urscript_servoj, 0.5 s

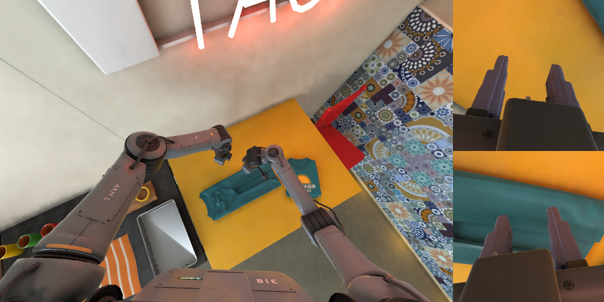R joints 17 11 -31 72 -63 -70 39, 412 -113 882, 0 0 -100, 77 -63 0, 41. L joints 64 1 -118 55 -53 -7 37, 457 29 883, 1 0 -100, -92 38 -1, 44. Torso joints 662. Base. Camera 212 2 1767, 31 1 -95, 3 -100 0
servoj([0.2881, 0.1917, -0.5453, 1.2509, -1.1070, -1.2257, 0.6888]) # right
rq_move(144) # right
servoj([1.1158, 0.0098, -2.0587, 0.9627, -0.9172, -0.1221, 0.6374]) # left
rq_move(134) # left
set_torso([0.662])
set_base([0.000, 0.000, 0.0000])

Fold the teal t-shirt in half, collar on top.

servoj([0.3397, 0.1941, -0.6350, 1.2208, -1.1199, -1.1818, 0.5592]) # right
rq_move(136) # right
servoj([1.1171, -0.0242, -2.0740, 0.8864, -0.9206, -0.0706, 0.5743]) # left
set_base([0.000, 0.000, -0.0004])
